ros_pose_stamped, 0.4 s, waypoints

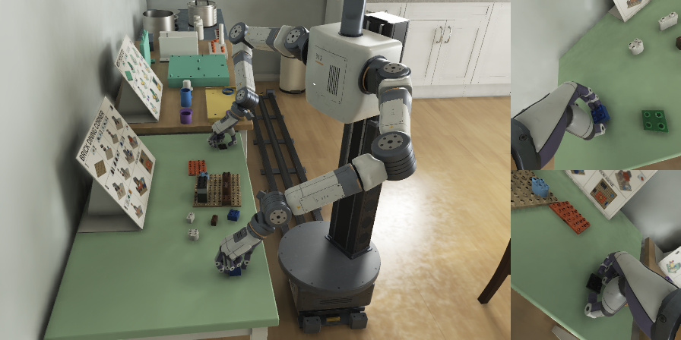R 351 -327 0, 0 0 -100, 96 -28 0, 27, tips 16 18 106, 16 76 107, 6 43 74, -10 40 67, -22 39 60. L 669 295 22, 0 0 -100, -92 39 0, 34, tips 15 -22 125, 23 -70 125, 6 -71 125, -10 -40 66, -22 -39 59. Base. Camera 1144 1085 918, -47 -70 -53, -84 55 3
right_pose: {position: {x: 0.3514, y: -0.3272, z: 0.0004}, orientation: {x: -0.799, y: -0.601, z: -0.001, w: 0.001}}
right_gripper: {position: 0.0270}
right_thumb: {thumb_x: 0.0161, thumb_y: 0.0177, thumb_z: 0.1065}
right_index: {index_x: 0.0163, index_y: 0.0761, index_z: 0.1072}
right_middle: {middle_x: 0.0057, middle_y: 0.0433, middle_z: 0.0739}
right_ring: {ring_x: -0.0098, ring_y: 0.0399, ring_z: 0.0666}
right_little: {little_x: -0.0216, little_y: 0.0389, little_z: 0.0600}
left_pose: {position: {x: 0.6689, y: 0.2953, z: 0.0221}, orientation: {x: -0.551, y: 0.834, z: 0.001, w: 0.001}}
left_gripper: {position: 0.0343}
left_thumb: {thumb_x: 0.0150, thumb_y: -0.0215, thumb_z: 0.1246}
left_index: {index_x: 0.0235, index_y: -0.0704, index_z: 0.1254}
left_middle: {middle_x: 0.0064, middle_y: -0.0712, middle_z: 0.1254}
left_ring: {ring_x: -0.0098, ring_y: -0.0401, ring_z: 0.0660}
left_little: {little_x: -0.0215, little_y: -0.0387, little_z: 0.0595}
base: {forward: 0.0000, left: 0.0000, turn_left: 0.000}

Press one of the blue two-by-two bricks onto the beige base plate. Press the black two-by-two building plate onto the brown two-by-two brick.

right_pose: {position: {x: 0.3516, y: -0.3274, z: -0.0050}, orientation: {x: -0.799, y: -0.601, z: -0.001, w: 0.001}}
right_gripper: {position: 0.0265}
right_thumb: {thumb_x: 0.0160, thumb_y: 0.0177, thumb_z: 0.1064}
right_index: {index_x: 0.0163, index_y: 0.0755, index_z: 0.1074}
right_middle: {middle_x: 0.0057, middle_y: 0.0433, middle_z: 0.0746}
right_little: {little_x: -0.0211, little_y: 0.0397, little_z: 0.0593}
left_gripper: {position: 0.0139}
left_thumb: {thumb_x: 0.0150, thumb_y: -0.0278, thumb_z: 0.1246}
left_index: {index_x: 0.0237, index_y: -0.0658, index_z: 0.1255}
left_middle: {middle_x: 0.0064, middle_y: -0.0652, middle_z: 0.1248}
left_ring: {ring_x: -0.0099, ring_y: -0.0400, ring_z: 0.0660}
left_little: {little_x: -0.0213, little_y: -0.0388, little_z: 0.0595}
